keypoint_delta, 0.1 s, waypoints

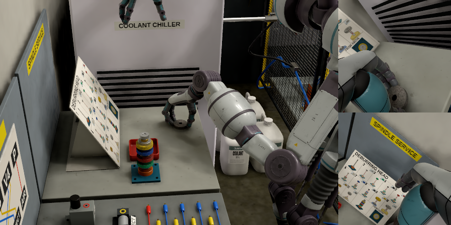R -92 577 1673, 0 100 0, -97 0 -24, 119, tips 21 -14 152, 30 130 154, 6 130 155. L 47 1008 1645, 0 100 1, 89 0 -45, 50, tips 21 -21 153, 30 -92 155, 6 -92 155. Camera 1033, 0 51 86, 100 0 0

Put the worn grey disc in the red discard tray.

R500500500500499500500500500 L488459484488501506514501494t501485498i501509499m500505499
